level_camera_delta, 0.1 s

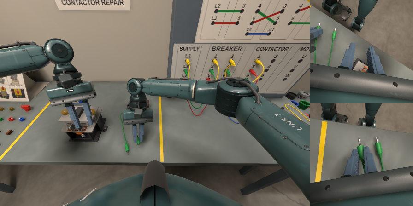R -67 450 261, -3 85 -52, -93 -21 -29, 12. L -224 319 243, 16 87 -46, -94 -1 -34, 26. Base. Head 0 44. Camera 495, 0 69 72, 100 0 0

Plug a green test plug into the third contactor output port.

R520492507491504529488 L533510499500501500500
